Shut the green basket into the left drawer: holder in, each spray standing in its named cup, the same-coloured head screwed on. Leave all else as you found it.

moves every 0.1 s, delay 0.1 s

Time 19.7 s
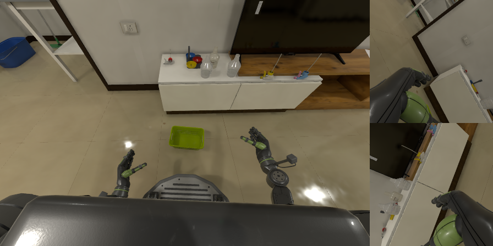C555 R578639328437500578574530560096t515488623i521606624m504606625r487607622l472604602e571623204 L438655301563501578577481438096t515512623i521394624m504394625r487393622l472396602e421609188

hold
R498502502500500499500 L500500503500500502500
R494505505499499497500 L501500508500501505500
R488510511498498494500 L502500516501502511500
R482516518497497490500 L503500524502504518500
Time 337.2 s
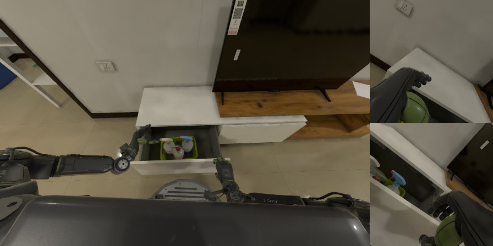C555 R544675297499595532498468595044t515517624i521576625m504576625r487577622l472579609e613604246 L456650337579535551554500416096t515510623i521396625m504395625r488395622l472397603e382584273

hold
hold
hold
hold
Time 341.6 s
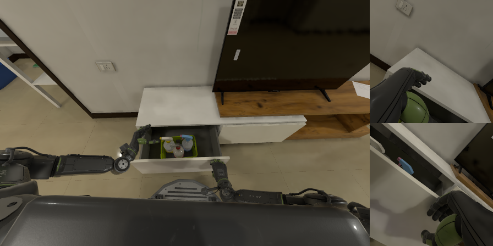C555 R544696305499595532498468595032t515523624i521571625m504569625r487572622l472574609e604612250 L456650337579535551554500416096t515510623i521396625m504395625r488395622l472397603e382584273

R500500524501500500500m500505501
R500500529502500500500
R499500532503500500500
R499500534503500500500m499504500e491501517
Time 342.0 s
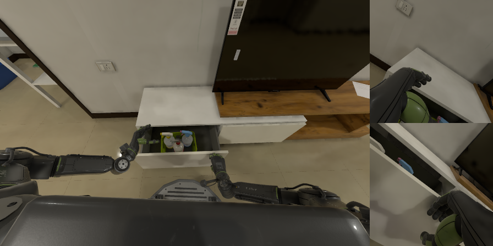C555 R543696314499594535498465594034t515523624i521571625m504571626r487572622l472574609e602612253 L456650337579535551554500416096t515510623i521396625m504395625r488395622l472397603e382584273

R499499535504500500500
R500499535504500500500
R500499535504500500500
R500499535504500500500
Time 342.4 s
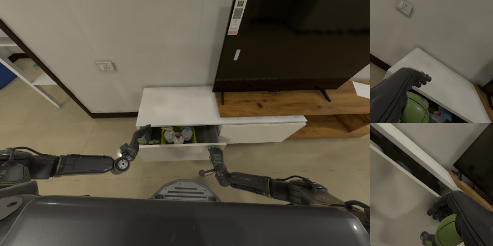C556 R543697328498592540497460592034t515523624i521571625m504571625r487572622l472574609e598613259 L457650336578535552555500417096t515510623i521396625m504395625r488395622l472397603e383584271

R500499535504500500500
R500499534504500500500m500505501e486500518
R500499535504500500500
R499499534504500500500
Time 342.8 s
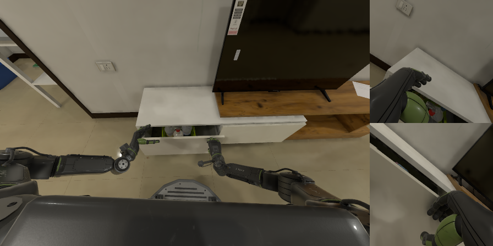C556 R543697342498589545496455589033t515523624i521571625m504570625r487572622l472574609e592615265 L457650336578535552555500417096t515510623i521396625m504395625r488395622l472397603e383584271

R499499532504500500500m500507501
R500499527503500500500m500506501
R500499522503500500500m500506502
R500499517
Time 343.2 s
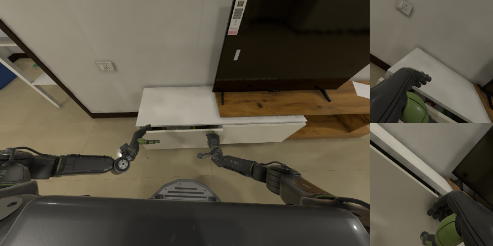C556 R542697355498587550496450587034t515523624i521571625m504572625r487572622l472574609e585615271 L457650336578535552555500417096t515510623i521396625m504395625r488395622l472397603e383584271

R499499513501500500500
R500500511501500500500
R500500510501500500500m500498499
R500500509501500500500m500497499
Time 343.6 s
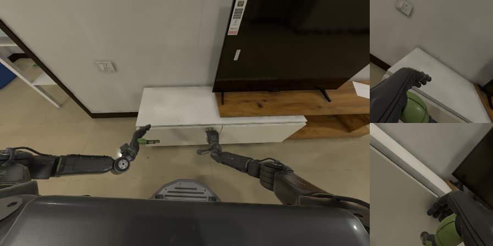C556 R542697360498586552496448586035t515523624i521571625m504574626r487572622l472574609e580615274 L457650336578535552555500417096t515510623i521396625m504395625r488395622l472397603e383584271

R500500509501500501500
R500500508
R500500507500500500500m500508502
Rm500510502
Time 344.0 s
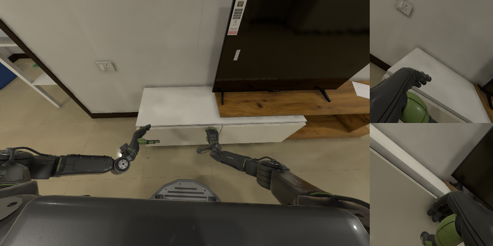C555 R542697363499584554498446584030t515522624i521571625m504563623r488569621l472574609e577616276 L456650337579534551554500416096t515510623i521396625m504395625r488395622l472397603e383584273

Rm500513503r500503501
Rm500514503r500504501
Rm500516504
Rm500517504r500505500
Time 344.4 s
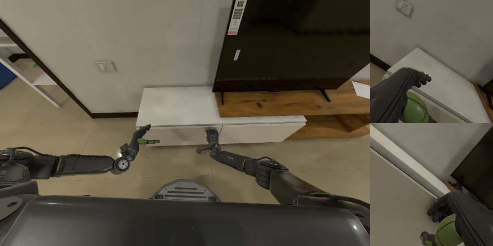C555 R542697363499584554498446584030t515522624i521571625m504564623r488570622l472574609e577616276 L456650337579534551554500416096t515510623i521396625m504395625r488395622l472397603e383584273

R500500506m500519504
Rm500520504
Rm500520504r500505501
Rm500521504
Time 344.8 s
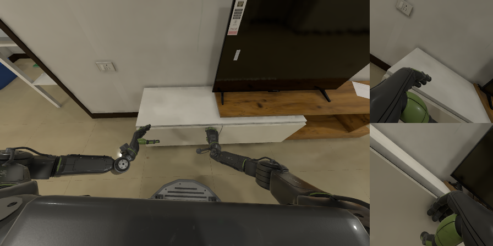C555 R542697363499584554498446584031t515522624i521571625m504566624r488571621l472574609e576616276 L456650337579534551554500416096t515510623i521396625m504395625r488395622l472397603e383584273

Rm500522503
Rm500523503
Rm500523503r499503500
Rm500524503
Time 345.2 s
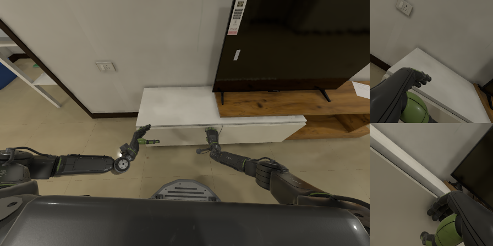C555 R542698363499584554498446584032t515522624i521571625m504567624r488573622l472574609e576616275 L456650337579534551554500416096t515510623i521396625m504395625r488395622l472397603e383584273

hold
Rm500525503
R500498508t500494500i500506500m500532501r500508500l500506500
R500497505t500482500i500518500m500544498r500521499l500517499
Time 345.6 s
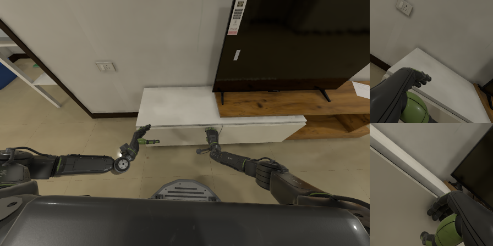C555 R542698362499584554498446584034t515522624i521573625m504569625r487575622l472575609e577616275 L456650337579534551554500416096t515510623i521396625m504395625r488395622l472397603e382584273

R500495501m501546496r500523499
R501490496t500488500m501545495r501519499
R501484490r501513498e522495495
R502480482r500503499l500501500e530493491
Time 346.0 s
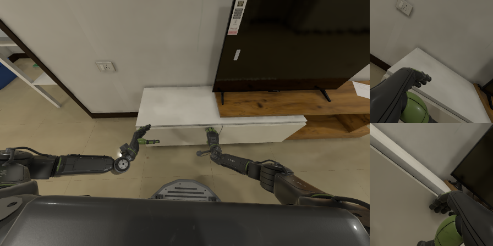C556 R542697358498585553497447585071t515505624i521589625m505594625r488597621l472591608e580616273 L457650336578535552555500417096t515510623i521396625m504395625r488395622l472397603e383584271

R502475474r500494501e534491487
R502470468m499508497r500491502
R501466467m499483503
R501463467m499477504r500496500
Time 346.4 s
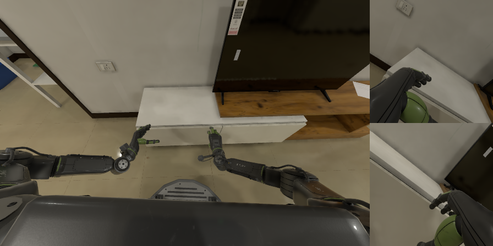C556 R543685346498585553497447585084t515504624i521589625m504618620r488592622l472592608e594612267 L457650336578535552555500416096t515510623i521396625m504395625r488395622l472397603e383584271

R501462467m500479504
R502465470m500486502e524486488
R502470475
R501479483
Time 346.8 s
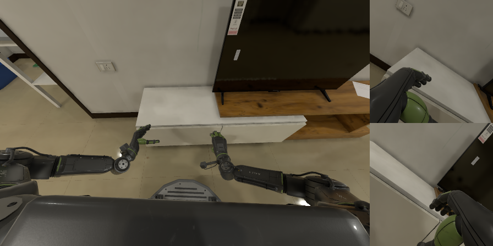C556 R543669333498585553497447584072t515504624i521589625m504592625r488590621l472592608e606607261 L457650336578534552555500416096t515510623i521396625m504395625r488395622l472397603e383584271

R500487489
R500494495
R500498498
hold
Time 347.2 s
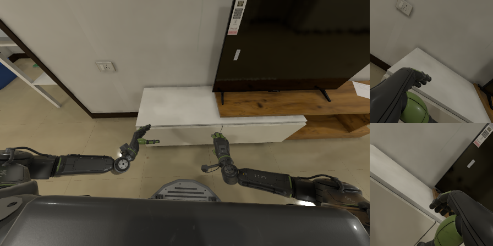C555 R543665329498585553497447585070t515504624i521589625m504590625r488590621l472592608e609604258 L456650337579535551554500416096t515510623i521396625m504395625r488395622l472397603e382584273

hold
hold
hold
hold
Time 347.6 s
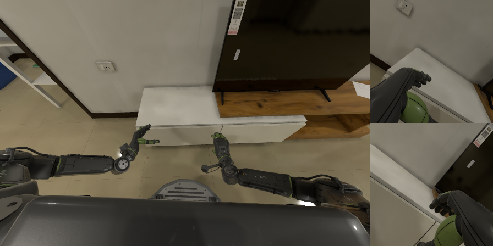C556 R543665329498585553497447585070t515504624i521589625m504590625r488590621l472592608e610604258 L457650336578535552555500417096t515510623i521396625m504395625r488395622l472397603e383584271

hold
hold
hold
hold
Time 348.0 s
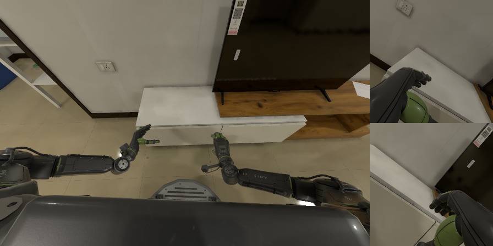C556 R543665329498585553497447585070t515504624i521589625m504590625r488590621l472592608e610604258 L457650336578535552555500417096t515510623i521396625m504395625r488395622l472397603e383584271

hold
hold
hold
hold
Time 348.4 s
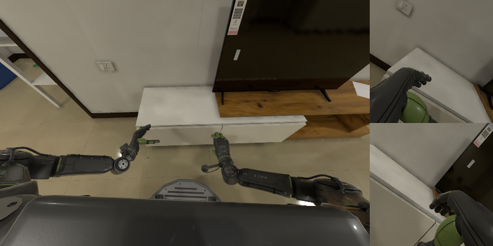C556 R543665329498585553497447585070t515504624i521589625m504590625r488590621l472592608e610604258 L457650336578535552555500417096t515510623i521396625m504395625r488395622l472397603e383584271

hold
hold
hold
hold
